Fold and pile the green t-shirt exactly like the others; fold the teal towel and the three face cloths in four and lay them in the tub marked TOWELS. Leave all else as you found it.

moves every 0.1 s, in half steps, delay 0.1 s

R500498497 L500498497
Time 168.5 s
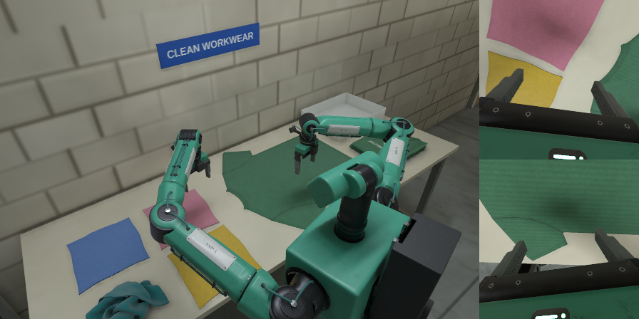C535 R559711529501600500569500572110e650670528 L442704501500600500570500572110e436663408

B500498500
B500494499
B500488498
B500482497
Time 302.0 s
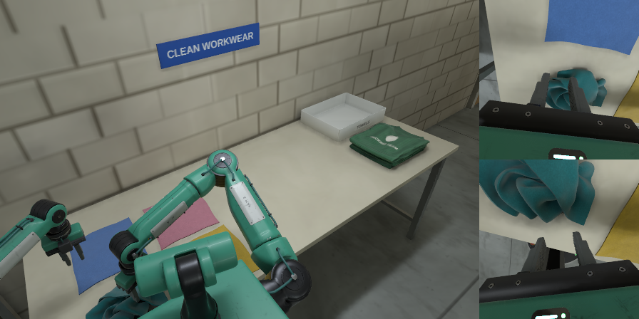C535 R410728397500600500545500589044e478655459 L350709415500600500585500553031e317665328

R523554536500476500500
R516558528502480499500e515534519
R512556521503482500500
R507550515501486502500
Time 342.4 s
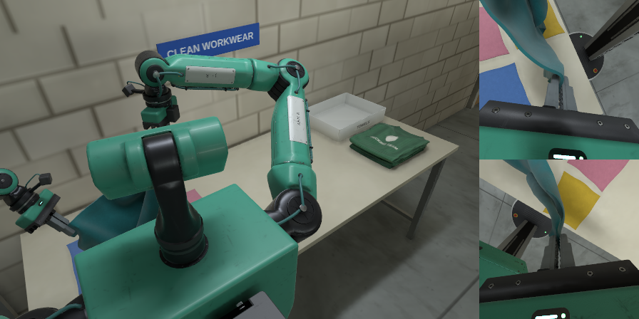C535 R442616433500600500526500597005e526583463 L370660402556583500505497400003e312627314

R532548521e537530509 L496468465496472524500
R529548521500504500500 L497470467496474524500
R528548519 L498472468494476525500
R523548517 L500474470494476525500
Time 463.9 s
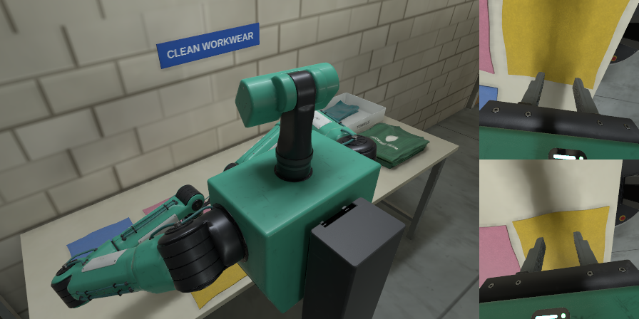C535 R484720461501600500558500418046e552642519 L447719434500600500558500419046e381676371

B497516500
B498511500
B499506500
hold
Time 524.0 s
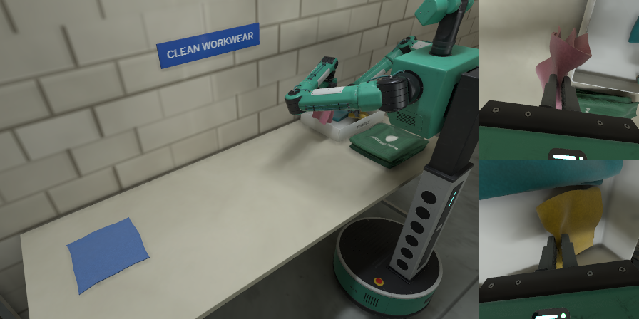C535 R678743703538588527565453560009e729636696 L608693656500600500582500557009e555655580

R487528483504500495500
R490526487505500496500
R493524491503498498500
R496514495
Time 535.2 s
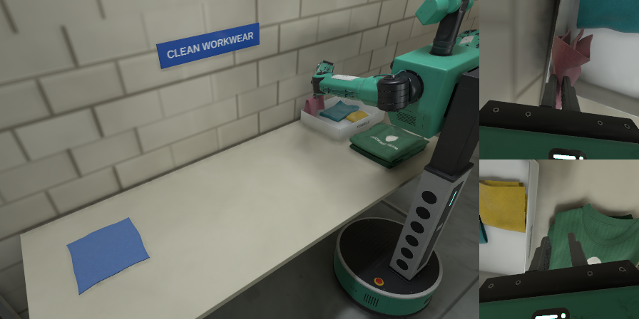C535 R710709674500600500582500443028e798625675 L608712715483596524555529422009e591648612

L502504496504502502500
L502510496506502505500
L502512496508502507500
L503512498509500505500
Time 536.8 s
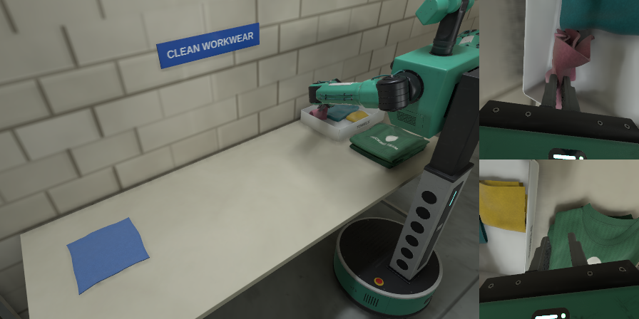C535 R710709674500600500582500443028e798625675 L615731706472587541550550429009e586658606

L521530466
L520532467501500502500
L515532468
L514530472502500503500
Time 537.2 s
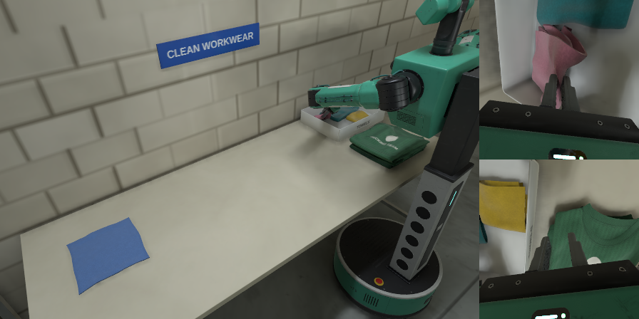C535 R710710674500600500582500443028e798625675 L620738700471586541550550429009e585662604

L513528475
L513528477503500500500
L510528480503500500500
L507528482
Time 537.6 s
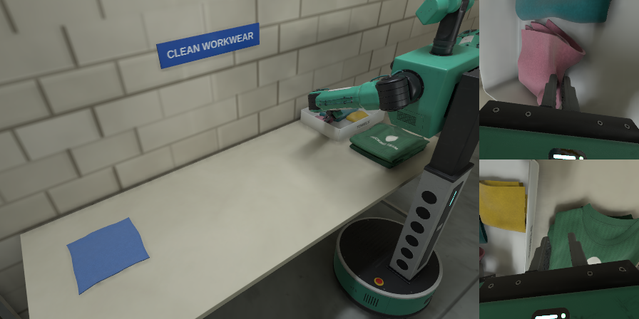C535 R710709674500600500582500443028e798625675 L622745695470586542549552430009e585666602

L506524488
L504522492501500502500
L502512496
hold
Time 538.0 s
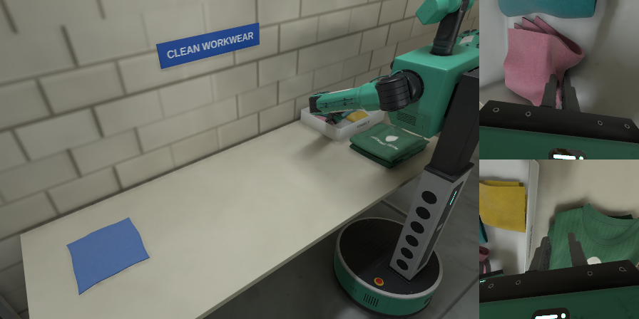C535 R710709674500600500582500443028e798625675 L624750693469585543549553430009e586670600

L499500496
hold
L500500497500500500519
hold
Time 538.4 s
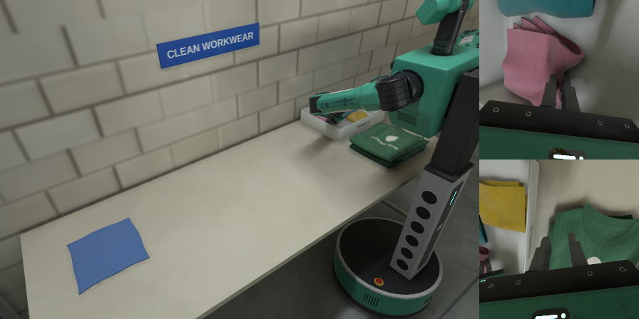C535 R710709674500600500582500443028e797625675 L624750693469585543549553431014e587670600

L499496498
L499494498
L499492496
L501488494e497492502
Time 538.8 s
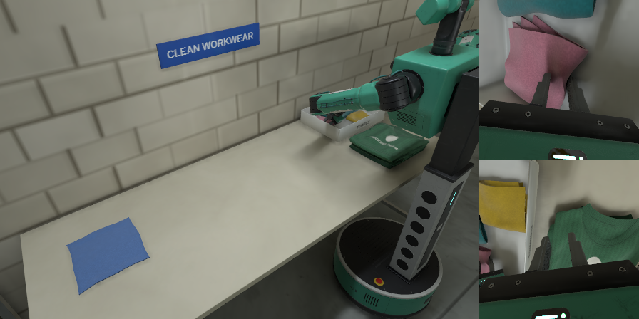C535 R710709674500600500582500443028e798625675 L624750693469585543549553431028e587670600

L502480493e494486505
L507470487
L511466481
L507476487
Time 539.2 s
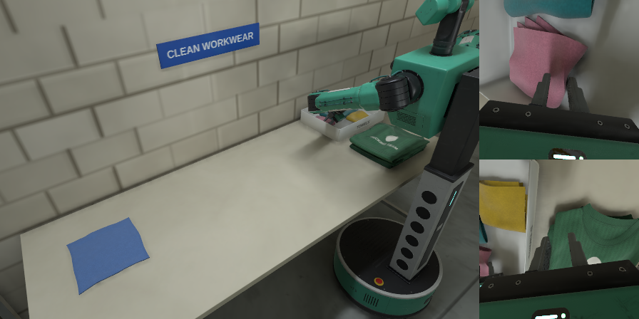C535 R710709674500600500582500443028e798626675 L625746691469585543549553431028e585668601

hold
L499498498
hold
hold
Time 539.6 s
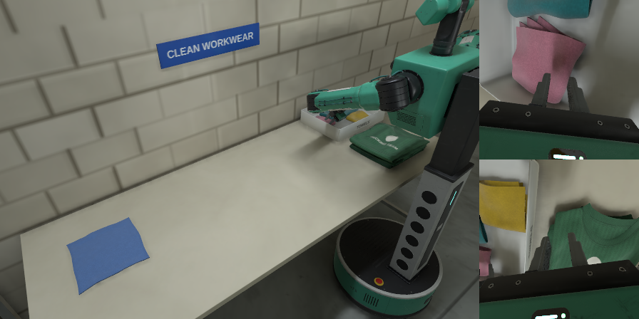C535 R710709674500600500582500443028e798626675 L625744690469585543549553431028e583667600

hold
L505474491
L511450484499500498500
L513440485492500493500
L511444489484500489500
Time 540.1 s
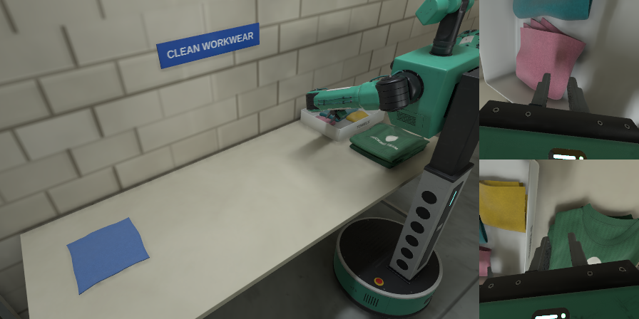C535 R710709674500600500582500443028e798626675 L626739689470585543549552430028e582665600

L511448494478500484500
L510458497472500481500e505470516
L511462501471500479500
L510464503470500478500
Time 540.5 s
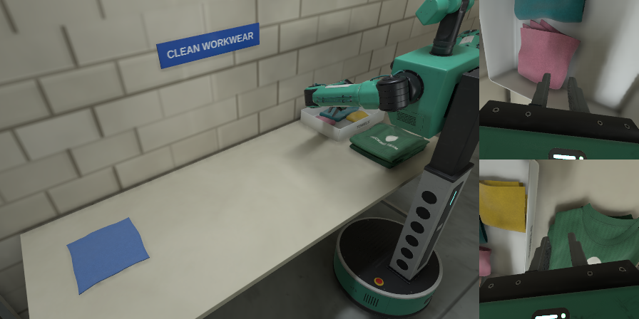C535 R710709674500600500582500443028e798625675 L629728688479593529554536423028e580659602

L508466501471500479500
L507468499475500481500
L507472499479500483500
L504478499482500486500
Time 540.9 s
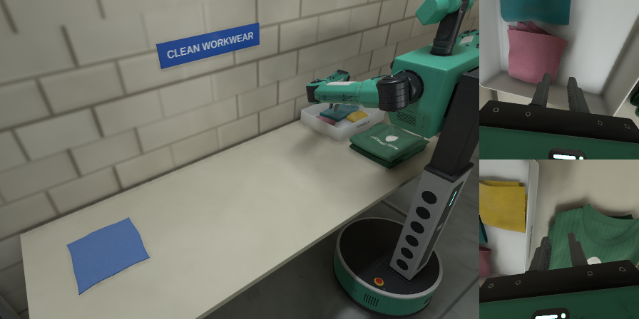C535 R710710674500600500582500443028e798625675 L631721689494599509557511419028e584656606

L503486498489500493500
hold
hold
hold
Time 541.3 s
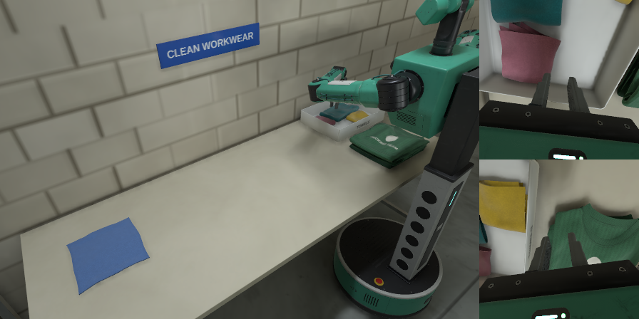C535 R710709674500600500582500443028e798625675 L632718689500600500557500418028e586655607

L499498498
L500506503500500500495
L499518511
L498532520
L498540524500500500495
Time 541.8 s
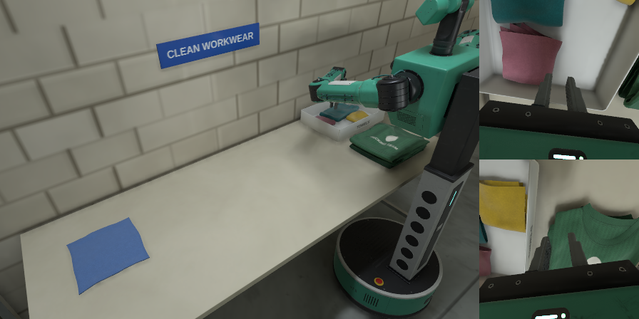C535 R710709674500600500582500443028e798625675 L631720690500600500557500418023e588656608

L498546527
L498550530503500500495
L498556530
L497558525501500502496
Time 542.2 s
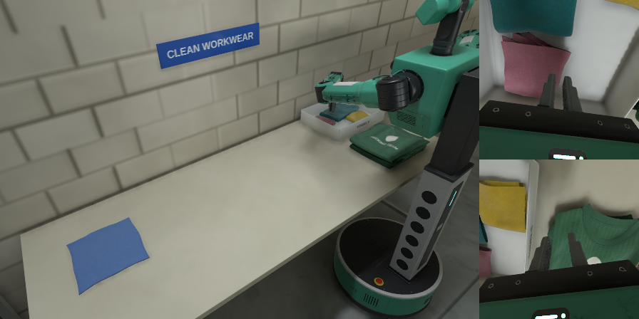C535 R710709674500600500582500443028e798625675 L631731697500600499557499418013e597659611

L498556517
L500554510502500499497
L501550504
L502542496
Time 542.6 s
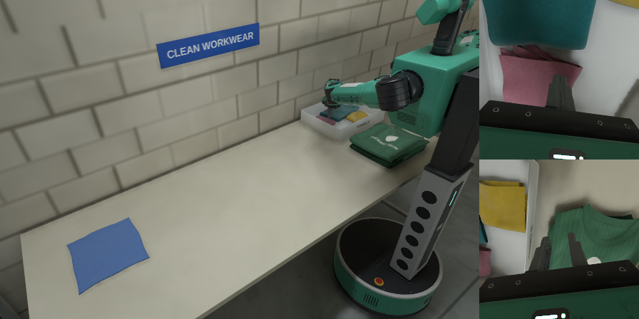C535 R710709674500600500582500443028e798625675 L631743702500600499557499418000e610664614

L502528493501500502500
hold
L499500496
hold
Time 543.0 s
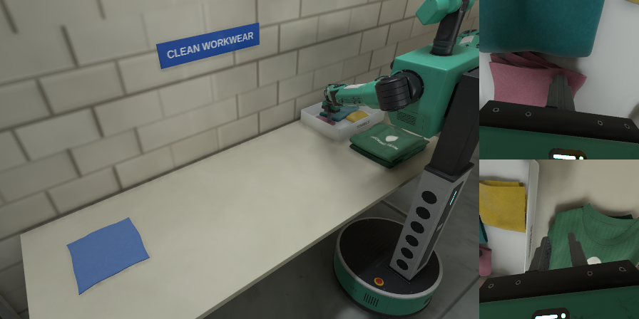C535 R710709674500600500582500443028e797625675 L631750702500600500557500418000e616666614

hold
L503500490
L507498487
L511498481
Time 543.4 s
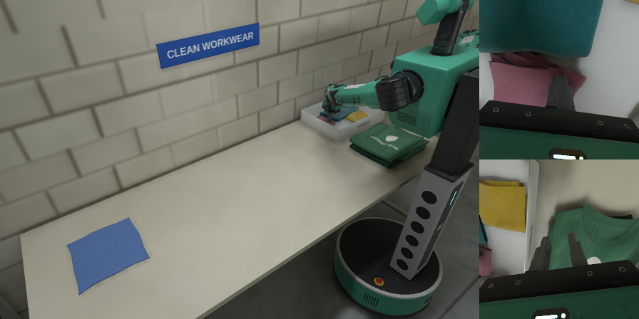C535 R710710674500600500582500443028e797625675 L632750701500600500557500418000e615666614

L514500479e484502495
L516500478
L514498479
L516498478
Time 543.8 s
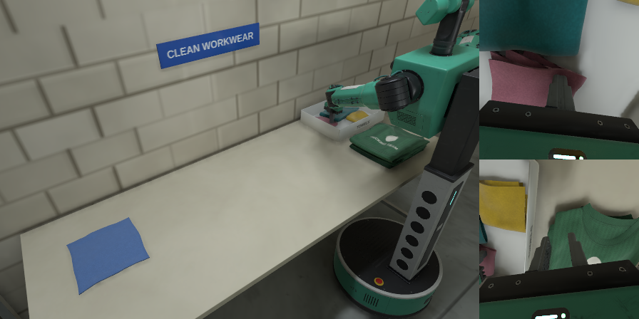C535 R710709674500600500582500443028e798625675 L635750698500600500557500418000e610667612

L513500477
L512500480
L511500484
hold
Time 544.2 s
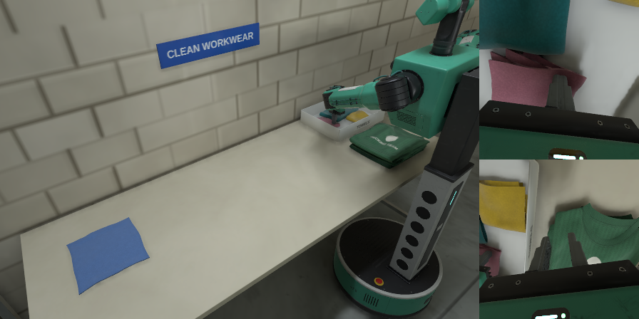C535 R710709674500600500582500443028e798625675 L637750695500600500557500418000e606668610

L502500493
hold
hold
L500476490
L501452484
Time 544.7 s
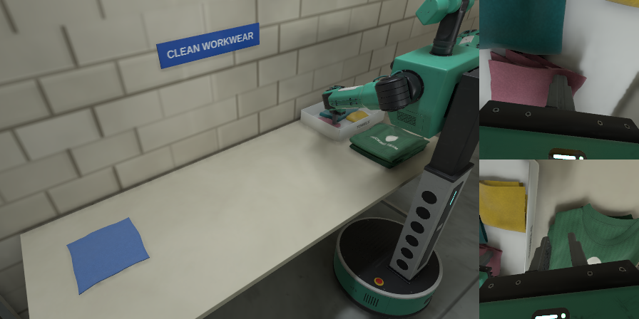C535 R710709674500600500582500443028e798625675 L638750694500600500557500418000e605669610

L497434480
L494424476e454466496
L492420473
L492422473
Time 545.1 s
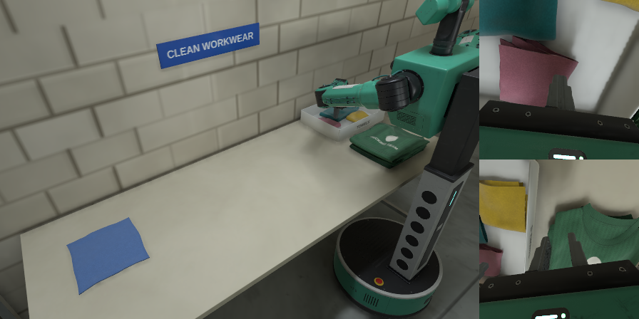C535 R710709674500600500582500443028e798625675 L637735690500600500557500418000e596664608

L492432476
L494446479
L496468488
L498488494
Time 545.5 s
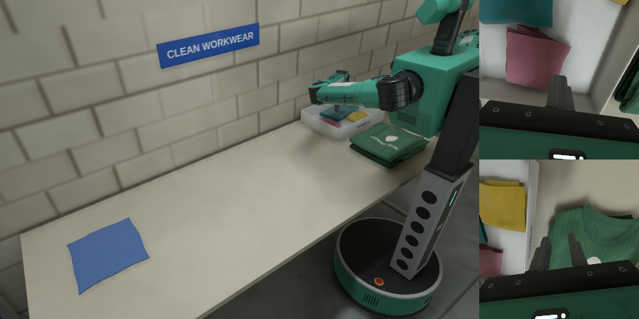C535 R710709674500600500582500443028e798625675 L636723686500600500557500418000e587658606

hold
hold
R480498500500504500518 L488492484500500500540
R458498502501508502500 L475484474500500500540
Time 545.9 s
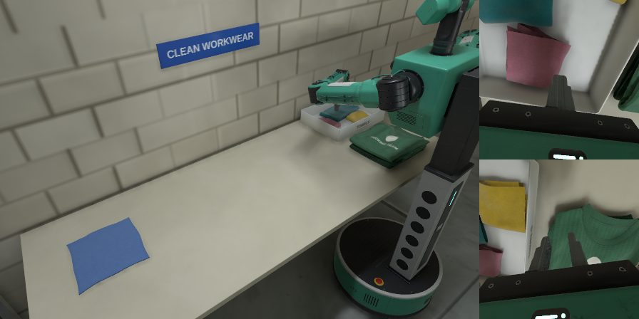C535 R709710674500600500581500442039e796625676 L635722685500600500557500418000e585657605

R444498503502510503500 L463480468500500500540
R441498505502512503500e444492536 L460480465500500500524e459490476
R439498507502514503500 L458478459e454486473
R432498507504514505500 L456478456
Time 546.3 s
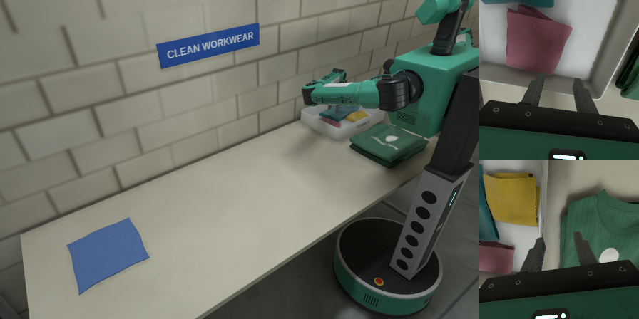C535 R698710676499600502577502436046e787624682 L628718679500600500557500418046e578656601

R426498506504516505500 L452482454
R422498507504516505500 L449484451
R418502505505516506500 L446486446
R414502506505516506500 L443488443
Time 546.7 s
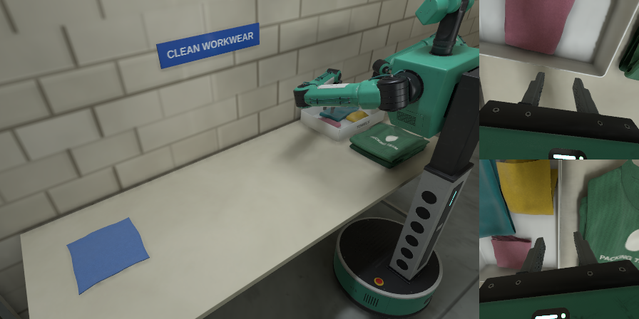C535 R682710678496600505569506428046e772624689 L617715669500600500557500418046e566654593

R412504505506514505500e411504526 L442492441
R410504504506514505500e408504521 L441496440
R407508501505514506500e408508515 L442500439
R409510500506514508500 L442502439e458492439
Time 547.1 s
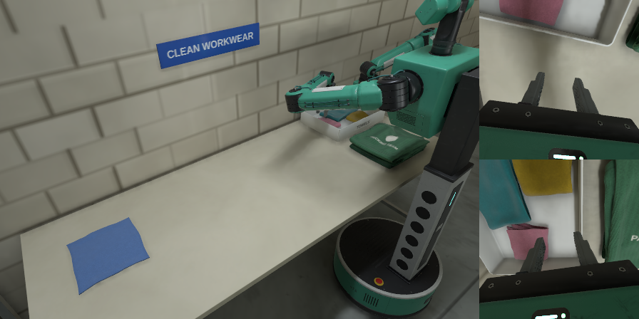C535 R663711680493599510560512421046e754625695 L604714657500600501557501418046e555653580

R412514500506514508500 L443502440
R414520501506512508500 L443502440
R424534500508512507500 L447502442
R434546500508510507500 L450502445
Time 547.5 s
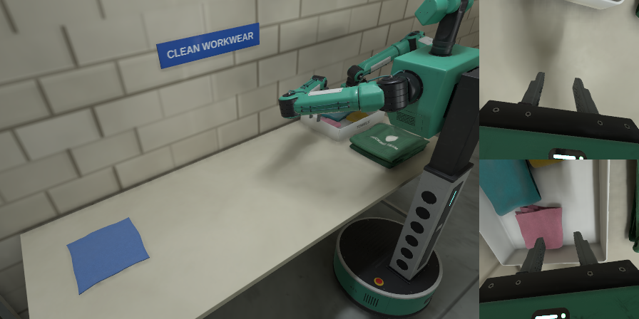C535 R644716681490598515551518416046e735629696 L592714645500600500557500418046e546652565

R453558498506508505500 L454502450
R469564499507506502500 L456502453
R482566499507504502500 L460502455
R489562499507502502500 L463502458
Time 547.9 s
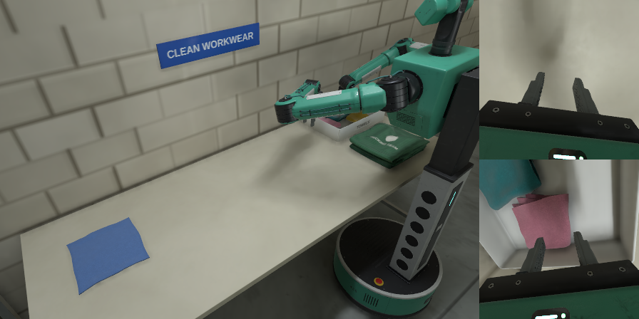C535 R634728682489597521546524414046e723637695 L581715634500600500557500418046e541651552

R493556498504502502500e475530491 L466502463e489488463
R494548499504502502500 L473500468
R497528500 L485498481
hold
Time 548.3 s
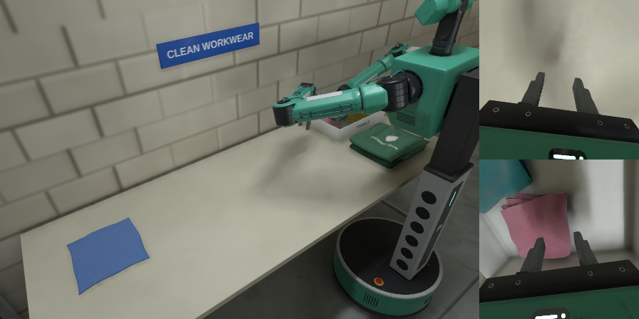C535 R632740682488596524544527414046e718644693 L574716627500600500557500418046e538649542

hold
hold
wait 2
L503500500
hold
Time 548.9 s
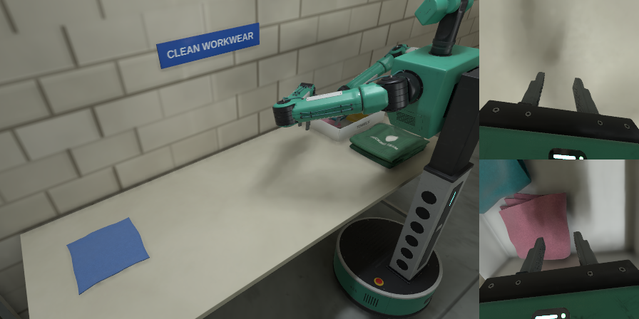C535 R632740682488596524544527414046e717645693 L574716627500600500557500418046e538649541

hold
hold
R504512505
R505524509
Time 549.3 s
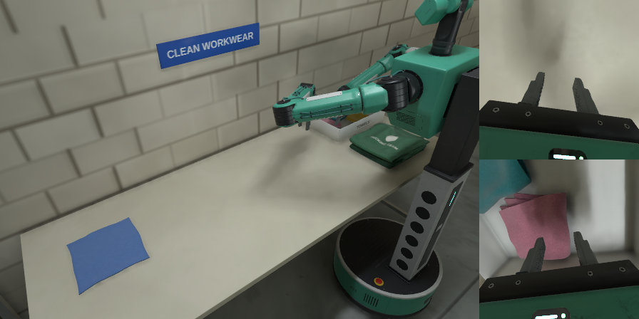C535 R632740682488596524544527414046e717645693 L574716627500600500557500418046e538649542

R503530508
R504530505
R505528504
R504524502
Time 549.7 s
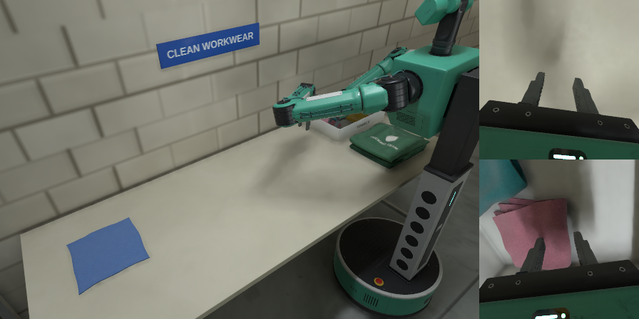C535 R633747684488596524544527414046e717649692 L574716627500600500557500418046e538649542

R503518500
R502512499
R502506499
R502502499
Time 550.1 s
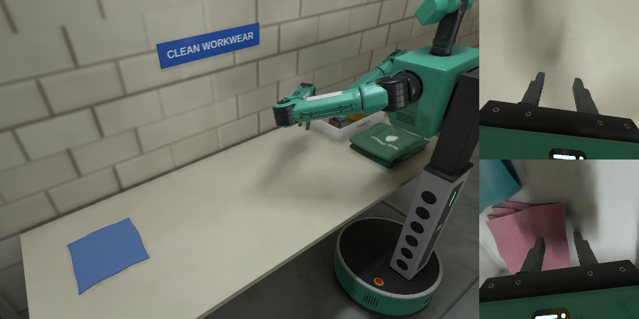C535 R633751684488596524544527414046e717651691 L574716627500600500557500418046e538649542

R502500499
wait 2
R502498499500500500497
R502498499500500500496
hold
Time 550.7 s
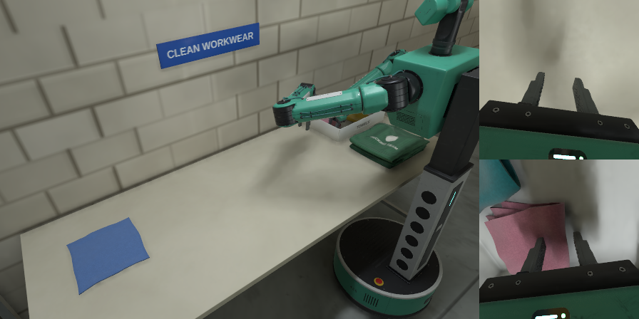C535 R633751684488596524544527414043e716652691 L574716627500600500557500418046e538649542

R502500499500500500497
hold
R502500499500500500497
hold
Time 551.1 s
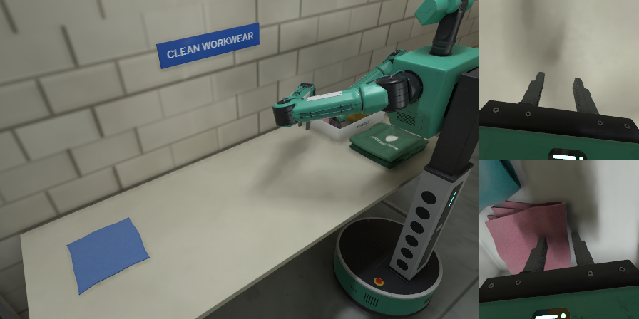C535 R633752684488596524544527415037e716652691 L574716627500600500557500418046e538649542

R502498499500500500497
hold
R502498499500500500497
hold
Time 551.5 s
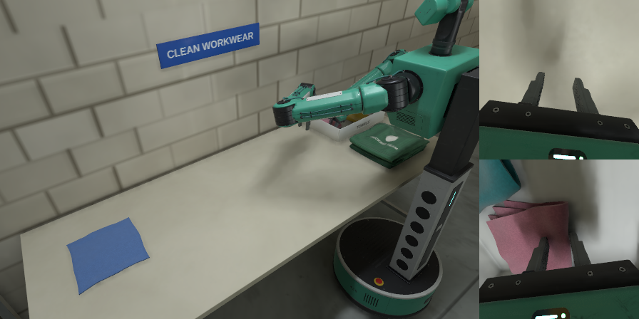C535 R633751684488596524544527415031e716652691 L574716627500600500557500418046e538649542

R502500499500500500497
hold
R504500499500500500497
hold
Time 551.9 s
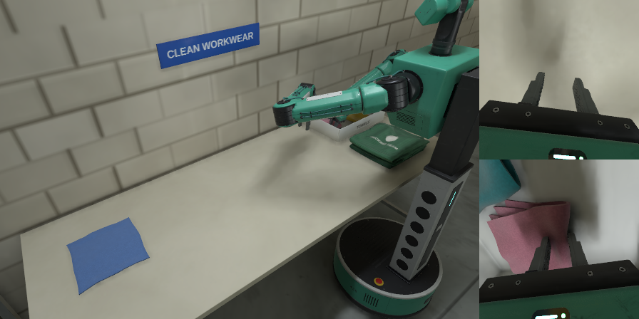C535 R632751684488596524544527415026e716652691 L574716627500600500557500418046e538649542

R502498499500500500497
hold
R502500499500500500497
hold
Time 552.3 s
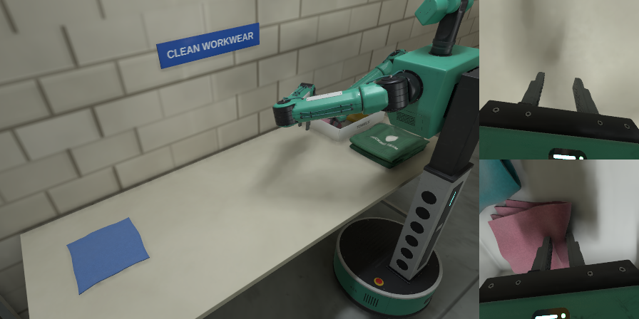C535 R633751684488596525544527415021e716652691 L574716627500600500557500418046e538649542

R503500500500500500497
hold
R502500499500500500497
hold
